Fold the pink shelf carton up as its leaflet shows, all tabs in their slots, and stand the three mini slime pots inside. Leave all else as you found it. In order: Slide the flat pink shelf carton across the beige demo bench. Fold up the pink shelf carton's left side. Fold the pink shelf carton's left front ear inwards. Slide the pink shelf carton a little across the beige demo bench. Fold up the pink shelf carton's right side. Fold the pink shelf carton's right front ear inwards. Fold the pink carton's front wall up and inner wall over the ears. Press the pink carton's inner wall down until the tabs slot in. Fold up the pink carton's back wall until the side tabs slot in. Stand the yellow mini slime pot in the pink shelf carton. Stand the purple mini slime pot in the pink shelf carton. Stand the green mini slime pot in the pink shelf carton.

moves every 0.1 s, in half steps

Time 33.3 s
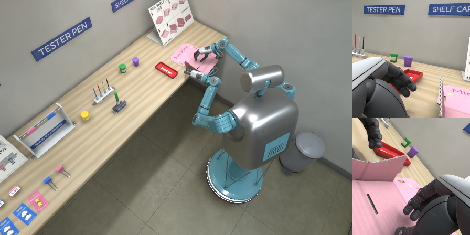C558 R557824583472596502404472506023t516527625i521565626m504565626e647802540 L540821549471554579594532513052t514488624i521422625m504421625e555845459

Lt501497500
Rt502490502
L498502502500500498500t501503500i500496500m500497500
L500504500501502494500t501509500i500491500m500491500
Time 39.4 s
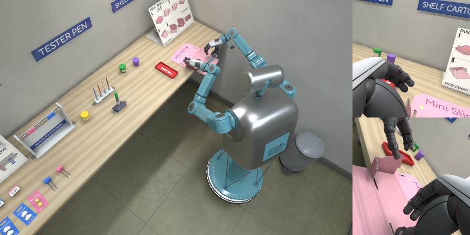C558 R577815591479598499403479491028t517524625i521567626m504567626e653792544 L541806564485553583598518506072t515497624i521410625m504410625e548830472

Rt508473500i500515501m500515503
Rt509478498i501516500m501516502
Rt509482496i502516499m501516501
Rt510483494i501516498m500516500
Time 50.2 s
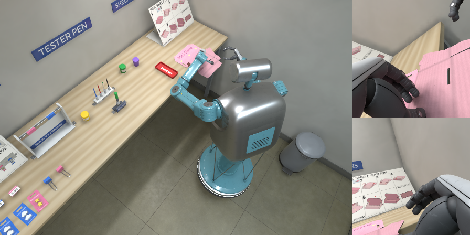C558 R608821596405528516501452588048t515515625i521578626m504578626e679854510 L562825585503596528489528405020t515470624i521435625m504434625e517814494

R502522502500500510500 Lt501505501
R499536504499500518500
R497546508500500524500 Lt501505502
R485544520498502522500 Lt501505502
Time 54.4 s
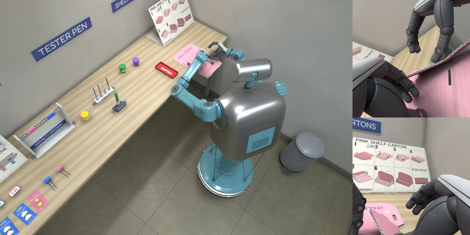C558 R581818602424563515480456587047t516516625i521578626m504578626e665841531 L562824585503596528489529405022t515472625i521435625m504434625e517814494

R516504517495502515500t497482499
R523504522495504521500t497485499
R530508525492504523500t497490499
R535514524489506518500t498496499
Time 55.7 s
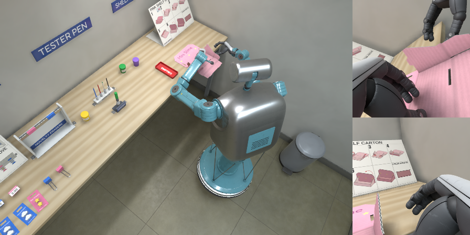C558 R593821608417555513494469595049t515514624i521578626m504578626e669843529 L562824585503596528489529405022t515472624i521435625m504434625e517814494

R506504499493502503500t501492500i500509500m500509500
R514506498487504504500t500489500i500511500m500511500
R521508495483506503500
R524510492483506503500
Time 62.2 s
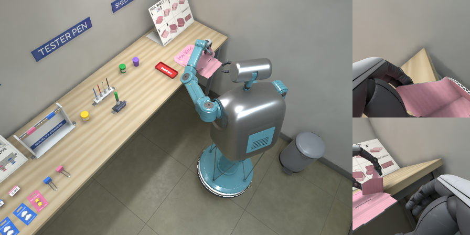C558 R606838576410537521516484597043t515517624i521576625m504576625e686857491 L575821605513596525456528415046t515484624i521423625m504422625e534798508

R468498471e475508482 L493530491
R468496473e485504492 L497524495
R470496473e492502497 L498520500
R474494475e492502499 L498516500
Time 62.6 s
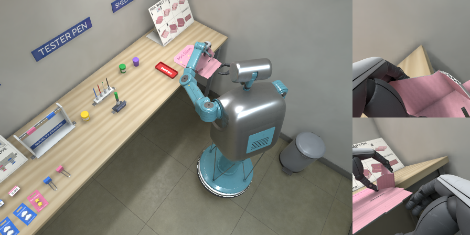C558 R600837570410537521516483597043t515517624i521576625m504576625e682858488 L574824604513596525456528415045t515483624i521423625m504422625e532801507

R479488482e489502502 L500518502
R487478492505496495500e496500514
R496472499514492490500e510494528 Lt501502501
R499470504521490485500e526490541
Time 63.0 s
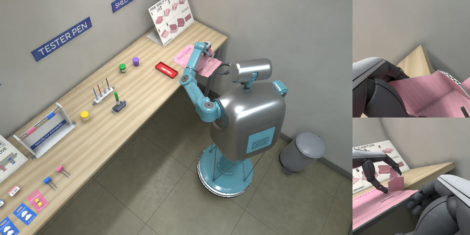C558 R598833568411540521512477597043t515517624i521576625m504576625e682858490 L574824604512596525456528415045t515483624i521423625m504422625e532801507

R501470506525486482500e536484550
R500470510528484478500e539480557 Lt501503501
R498468512530484478500e537476561 L500518502
R494468513529484480500i501501501e535472562
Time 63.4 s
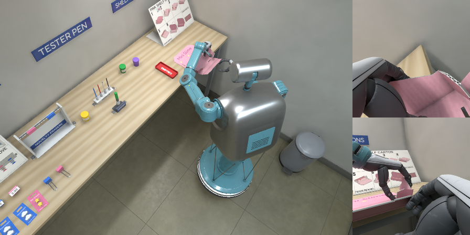C558 R598826570415549520497457590043t515517624i520575625m504576625e689854502 L574824604512596525456528415045t515483624i521423625m504422625e532801507

R490470515529484480500i501502501e533466562
R487472516529484480500e530462564
R487474518529482480500e526460563 Lt501504500
R485478518529482480500e523458560
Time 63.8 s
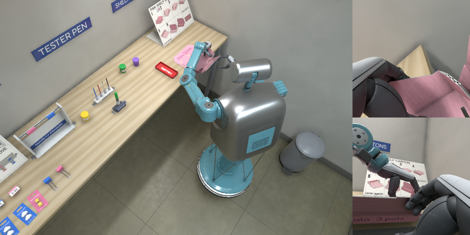C558 R595821573420556522479441578043t515518624i521576626m504576625e695847514 L574824604512596525456528415045t515483624i521423625m504422625e532801507

R483480519529482480500i501502500
R481482519527484482500 Lt502504501
R481484519525486484500i500500499
R483486518523488485500
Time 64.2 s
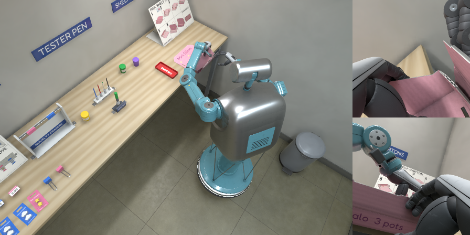C558 R592817577425561525464430562043t515518624i522577625m504574625e698838525 L574824604512596525456528415045t515483624i521423625m504422625e532801507

R485488516518490489500i499499500m501503501 Lt502505501
R490494513511492492500
Rm500504501
hold
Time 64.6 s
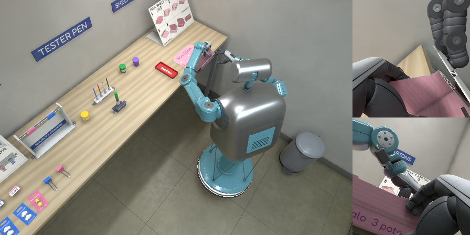C558 R590816578427563527458428555043t515518624i521576626m504576625e698833530 L574824604512596525456528415045t515483624i521423625m504422625e532801507

hold
Lt502506500i500507500m500508500
Li501507501m499507502
Li502507501m499507502
Li503507501m500507502
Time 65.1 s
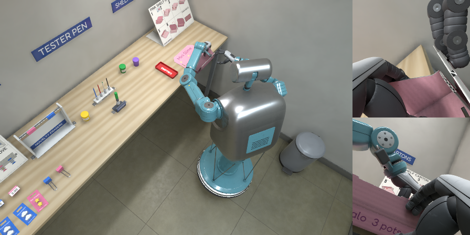C558 R590816578427563527458428555043t515518624i521576626m504576625e698833530 L574824604512596525456528415039t515483624i522429626m503429627e532801507

Lt502505501i502507500m500507501
Li499507500m500507501
Li498507500m500508501
Li498507500m500509500
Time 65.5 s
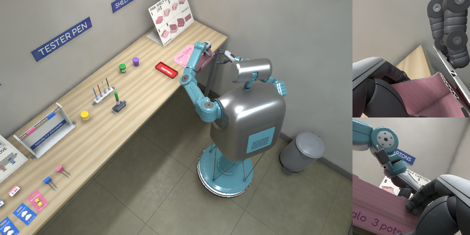C558 R590816578427563527458428555043t515518624i521576626m504576625e698833530 L574824604512596525456528415031t515483624i523438626m503437629e532801507

Rm500503500 Li498508499m500507499
Li498509498m500506498
Li499507498m500504499
hold
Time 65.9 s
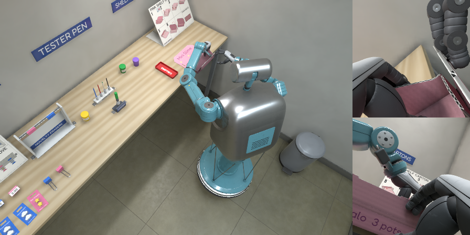C558 R590816578427563527458428555044t515518624i521576626m504577625e698833530 L574824604512596525456528415023t515483624i521446625m503444628e532801507

Lt502506501m500501500
R498500502 Li501501500
R493500505 Li501499500
R487500508
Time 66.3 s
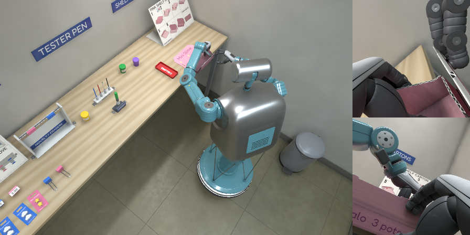C558 R590816579427563527458428555044t515518624i521576626m504577625e698834531 L574824604512596525456528415022t515483625i522447625m503444628e532801507

R480500511502498498500m500502500 Li499498500m500502500
R475500514504496499500m500501500 Li499499500m500504499
R475502516505498495500 Lm500505499
R475504518505498493500
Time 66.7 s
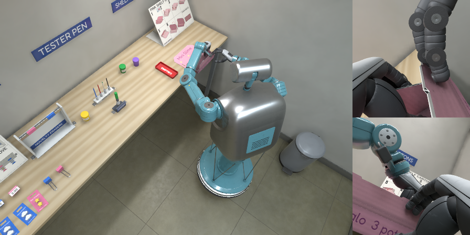C558 R586816581428563527456427553044t515518624i521576626m504577625e694833533 L574824604512596525456528415023t515483625i521445625m503445629e532801507

R477508519506498487500m500501501
R479512519505498481500
R479518519502496474500i501501500m500504502
R481526519499494469500
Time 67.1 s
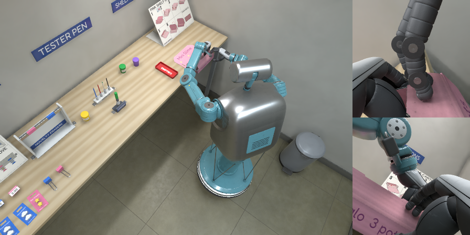C558 R582817584435570529447431549042t515518624i521576626m504574624e690828539 L574824604512596525456528415023t514483625i521445625m503446629e532801507

R485530516496494465500m500506503
R490532511492496460500
R497532506488496460500m499507503
R502532502484496459500m499505503
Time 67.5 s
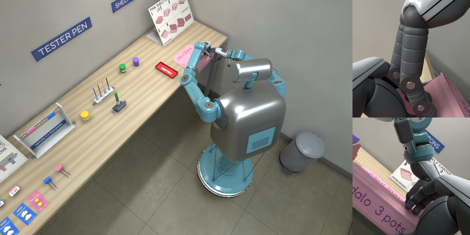C558 R581821586454585525430447548045t515517624i522576626m504579626e686819546 L574824604512596525456528415023t515483625i521445625m503445629e532801507

R504526499484498463500 L498520500498498500500
R507524497485500467500i499499500m500498501
R506528499488500476500i499497500m500495500 L498518502
R504530501490500484500i499494499m500492499
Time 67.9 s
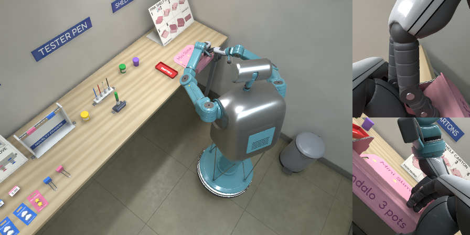C558 R582820585470593519421464550051t515517624i521582626m503586627e682812550 L574824604512596525456528415022t515483625i521445625m503445629e532801507

Ri500493499m501489499
Ri500491499m501487499
Ri500490499m501486498
R504532501493500493500m501484498
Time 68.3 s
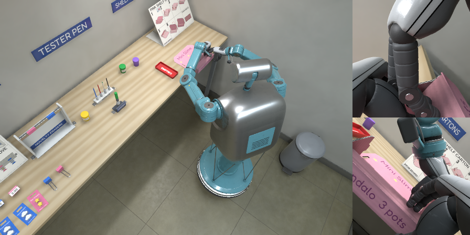C558 R582820585470593519421464550051t515517624i521581625m504585627e682812550 L574824604513596525456528415023t515483625i521445625m503445629e532801507

R502532502494500497500i499489499m501483497
R502530502497502504500i499488499m501482497
R499526504502502514500m501481497
R499520506506502525500i499490499m501482496
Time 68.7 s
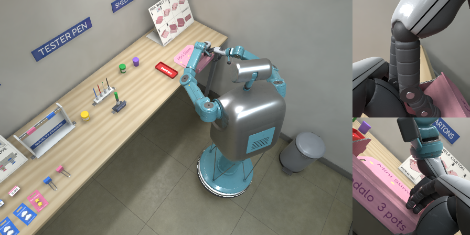C558 R581821585462590522425456549045t515517624i521576625m504579626e684815549 L574824604513596525456528415023t515483625i521445625m503445629e532801507

R499512504507502530500m501484496
R502502500505504531500i500496500
R507492497502504535500i500500501m500491498
R509490491501506535500i500505501m500496500
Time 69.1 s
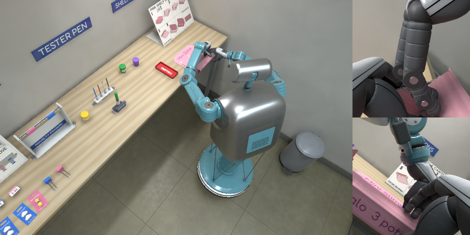C558 R581819586442577527439437548035t515517624i521569625m505567623e689824543 L574824604512596525456528415023t515483625i521445625m503446629e532801507

R514490488499506530500i500507501m500500501
R517492484496504526500m500502501
R521494483493502521500m499504501
R521498485492502515500m499505501
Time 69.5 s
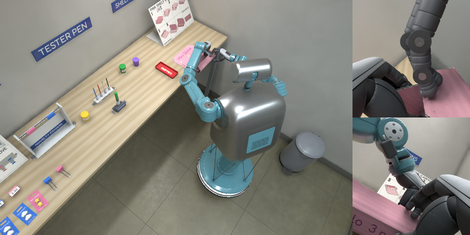C558 R584816582430565528453428551039t515517624i521576626m505568624e692831536 L574824604512596525456528415023t515484625i521445625m503446629e532801507

R516500488494502509500m499505501
R511500494497500506500m500505501
R505502497498500502500m500505501
Rm500505501
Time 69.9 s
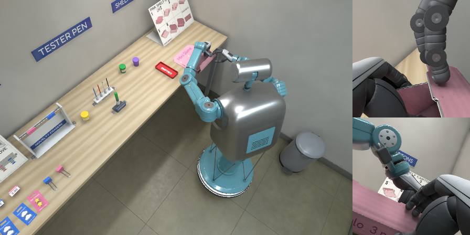C558 R586815580427563527457427553042t515517624i521576626m504574625e695833533 L574824604512596525456528414023t515484625i521445625m503446629e532801507

Rm500504501
Rm500504501
hold
hold
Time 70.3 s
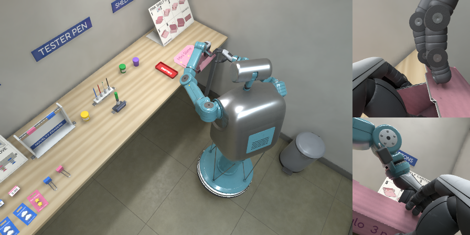C558 R586815580427563527457427553044t515517624i521576626m504577625e695833533 L574824604512596525456528414023t515484625i521445625m503446629e532801507

hold
hold
hold
R495504505
R491504509502498498500
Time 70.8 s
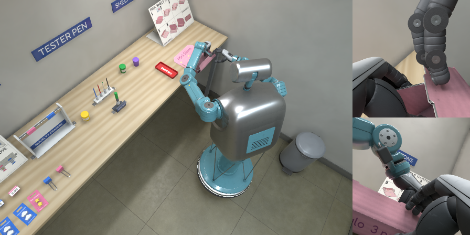C558 R586815581427563527457427553044t515517624i521576626m504577626e694833533 L574824604512596525456528414023t515484625i521445625m503446629e532801507

R486506514505498493500m500501500
R481506517506498489500e488478524
R479510519505498483500m501500500
R481514519504498476500
